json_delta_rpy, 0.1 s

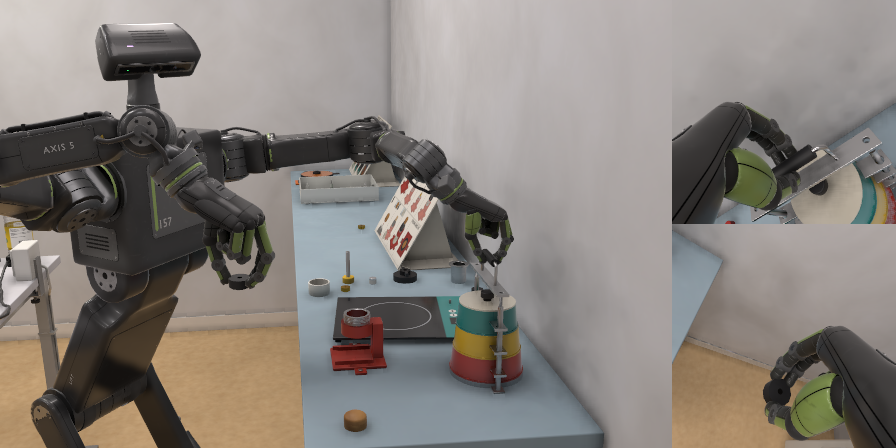R 489 -301 350, 1 0 -100, 94 35 1, 21, tips 15 28 124, 24 63 126, 6 65 126, -11 43 56, -22 42 51. L 643 253 241, 8 5 -100, -83 -55 -9, 11, tips 15 -34 124, 23 -61 125, 6 -60 125, -10 -43 56, -22 -41 51. Base. Camera 1086 -1016 664, -51 82 -26, 85 52 -3

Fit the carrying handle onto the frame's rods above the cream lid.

{"right": {"grip": 0.07}, "left": {"position": {"x": -0.1, "y": 0.8, "z": -1.8}, "grip": 0.00}}
